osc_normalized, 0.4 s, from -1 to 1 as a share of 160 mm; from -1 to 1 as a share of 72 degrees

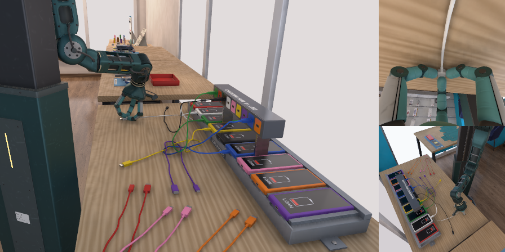R 303 -77 4, -26 26 -93, -94 -28 19, 13, tips 0 -19 136, 16 9 136, -6 4 135. Base. Camera -693 -624 412, 90 25 -36, 28 -96 4

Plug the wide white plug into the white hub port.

[-0.001, 0.003, 0.068, -0.002, -0.004, -0.001, 1.00, 0.000, 0.068, -0.038, -0.079, -0.046, -0.050, 0.051, -0.030, -0.057, 0.000, 0.000, 0.000]
